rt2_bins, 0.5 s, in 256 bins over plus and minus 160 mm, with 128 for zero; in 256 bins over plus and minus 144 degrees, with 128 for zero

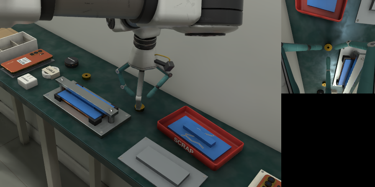R 559 -111 18, 0 1 -100, -92 39 1, 42, tips 0 -27 167, 24 14 168, -24 14 167. Base. Camera -36 -615 623, 62 53 -58, 68 -73 6

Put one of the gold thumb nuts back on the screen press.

0 128 128 124 128 128 128 193 128 128 128 128 128 128 128 128 128 128 128 128
